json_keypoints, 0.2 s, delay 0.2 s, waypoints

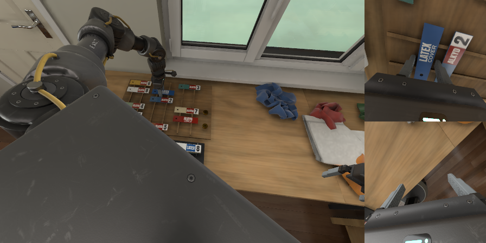R 517 -357 895, 0 0 -100, 0 -100 0, 110. L 495 540 757, 0 0 -100, -84 -55 0, 50. Head 40 60. Camera 102 43 1459, 38 32 -87, 64 -77 0
{"right": {"points": [517.2, -357.2, 1014.8, 517.0, -292.2, 894.8, 517.0, -422.2, 894.8]}, "left": {"points": [494.8, 539.9, 877.1, 465.6, 520.8, 757.1, 524.0, 559.0, 757.1]}, "head": [0.697, 1.049]}

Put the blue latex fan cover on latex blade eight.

{"right": {"points": [517.0, -357.2, 1015.2, 516.8, -292.2, 895.2, 516.8, -422.2, 895.2]}, "left": {"points": [495.7, 540.1, 875.1, 475.4, 526.9, 755.2, 515.3, 553.2, 755.0]}, "head": [0.695, 1.048]}
